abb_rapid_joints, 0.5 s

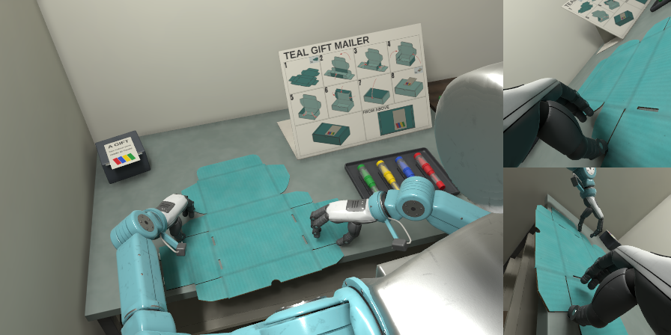R joints 28 15 -45 101 35 -51 -9, 456 39 873, 18 26 -95, 53 79 31, 39, tips 16 20 124, 21 74 125, 4 75 125. L joints 33 38 -15 70 76 -47 -46, 601 349 875, 27 -15 -95, -82 49 -31, 42, tips 16 -17 125, 21 -74 125, 4 -74 125. Torso joints 342. Base. Camera -122 323 1666, 73 -15 -67, -27 -96 -7
T_ROB_R: MoveAbsJ [28.1,15.4,-45.4,101.4,34.9,-50.8,-9.1], vmax, fine, tool0;
T_ROB_R: g_MoveTo 39.1;
T_ROB_R: Set_thumb [15.7,20.0,124.1];
T_ROB_R: Set_index [21.1,73.7,125.2];
T_ROB_R: Set_middle [4.2,74.5,124.9];
T_ROB_L: MoveAbsJ [33.3,37.8,-15.3,69.6,75.7,-47.5,-45.5], vmax, fine, tool0;
T_ROB_L: g_MoveTo 41.7;
T_ROB_L: Set_thumb [15.9,-17.3,124.9];
T_ROB_L: Set_index [21.1,-73.7,125.2];
T_ROB_L: Set_middle [4.3,-74.3,125.3];
Set_torso [342.2];
Set_base [0.0,0.0,0.0];

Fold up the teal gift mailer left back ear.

T_ROB_R: MoveAbsJ [12.0,17.7,-44.3,118.6,16.6,-54.6,1.8], vmax, fine, tool0;
T_ROB_R: g_MoveTo 42.8;
T_ROB_R: Set_thumb [15.8,16.1,124.8];
T_ROB_R: Set_index [21.0,73.9,125.2];
T_ROB_R: Set_middle [4.2,74.0,124.9];
T_ROB_L: MoveAbsJ [25.5,40.4,-14.3,80.8,78.3,-49.2,-45.2], vmax, fine, tool0;
T_ROB_L: g_MoveTo 41.3;
T_ROB_L: Set_thumb [15.3,-18.1,124.9];
T_ROB_L: Set_index [21.0,-73.9,125.2];
T_ROB_L: Set_middle [4.2,-73.9,124.9];
Set_base [0.0,0.2,0.0];
